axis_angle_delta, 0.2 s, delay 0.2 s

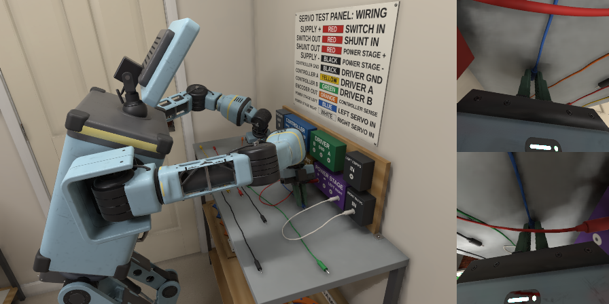R 596 -118 19, 0 -44 -90, 100 -1 0, 10. L 595 334 21, 1 42 -91, -100 -1 -1, 10. Base. Camera 185 -853 594, 20 89 -41, 96 -26 -7

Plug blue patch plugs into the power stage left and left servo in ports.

right position: -2.1 0.9 5.0; gripper: 0.0
left position: -2.5 -0.9 5.1; gripper: 0.0
base: 0.0 0.0 0.0
